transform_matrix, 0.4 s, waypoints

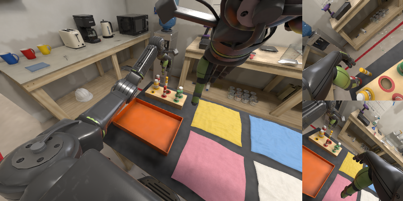R 360 33 343, 0 0 -100, 100 0 0, 96, tips 15 -12 123, 21 106 124, 4 106 125, -13 107 122, -28 104 102. L 703 270 165, 0 0 -100, -99 10 0, 42, tips 15 -19 125, 24 -75 125, 6 -75 126, -10 -40 66, -22 -39 59. Base. Head 30 45. Camera 94 41 520, 62 35 -71, 49 -87 0
right matrix: 0.001 1.000 -0.002 0.360 1.000 -0.001 -0.001 0.033 -0.001 -0.002 -1.000 0.343; gripper: 0.096; thumb: 0.015 -0.012 0.123; index: 0.021 0.106 0.124; middle: 0.004 0.106 0.125; ring: -0.013 0.107 0.122; little: -0.028 0.104 0.102
left matrix: -0.101 -0.995 -0.002 0.703 -0.995 0.101 -0.002 0.270 0.003 0.002 -1.000 0.165; gripper: 0.042; thumb: 0.015 -0.019 0.125; index: 0.024 -0.075 0.125; middle: 0.006 -0.075 0.126; ring: -0.010 -0.040 0.066; little: -0.022 -0.039 0.059
base: 0.000 0.000 0.000
head: 0.515 0.783

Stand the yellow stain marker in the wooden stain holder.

right matrix: 0.001 1.000 -0.002 0.360 1.000 -0.001 -0.001 0.034 -0.001 -0.002 -1.000 0.343
left matrix: -0.084 -0.996 0.005 0.715 -0.996 0.084 0.002 0.259 -0.002 -0.005 -1.000 0.137; thumb: 0.015 -0.018 0.125; little: -0.021 -0.039 0.059
